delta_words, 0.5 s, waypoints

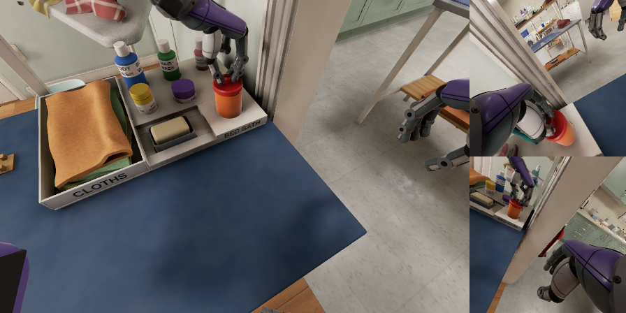R 264 234 173, 0 100 0, -22 0 98, 34, tips 15 22 124, 21 71 126, 4 71 125, -12 72 122. L -15 240 350, 2 100 -1, -84 1 -55, 9, tips 15 -33 124, 24 -58 125, 6 -57 125, -10 -43 55. Base. Head 8 56. Camera 356, 0 83 56, 100 0 0

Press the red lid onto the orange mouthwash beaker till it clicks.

R right 0t500499500i500500500m500500500r500500500 L right 2 away 3 tipaway 0 close 9t501484495i498508497m500507497r500500500 B500500500 E500499
